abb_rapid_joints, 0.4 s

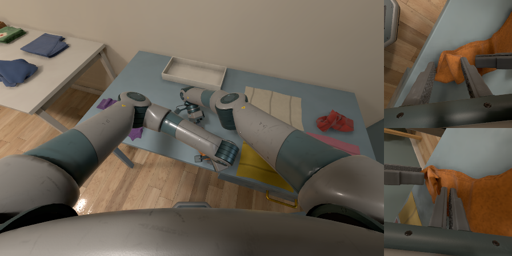R joints 62 -10 -113 24 -73 107 -76, 500 -57 842, -71 -29 -64, 59 25 -77, 5. L joints 62 -2 -112 106 43 -97 50, 412 -76 864, 33 14 -93, 86 36 36, 50. Torso joints 874. Base. Head 0 58. Camera 125 0 1584, 53 0 -85, 0 -100 0
T_ROB_R: MoveAbsJ [62.4,-10.1,-112.6,23.8,-73.4,107.0,-76.1], vmax, fine, tool0;
T_ROB_R: g_MoveTo 4.9;
T_ROB_L: MoveAbsJ [62.4,-1.9,-111.5,106.3,43.5,-96.5,49.5], vmax, fine, tool0;
T_ROB_L: g_MoveTo 50.3;
Set_torso [873.5];
Set_base [0.0,0.0,0.0];
Set_head [0.0,58.0];

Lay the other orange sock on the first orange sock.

T_ROB_R: MoveAbsJ [62.4,-10.0,-112.6,23.9,-73.4,106.8,-76.0], vmax, fine, tool0;
T_ROB_R: g_MoveTo 7.8;
T_ROB_L: MoveAbsJ [62.6,-1.7,-110.8,105.9,44.5,-96.0,48.8], vmax, fine, tool0;
Set_base [-0.1,0.0,0.0];
Set_head [0.1,57.9];
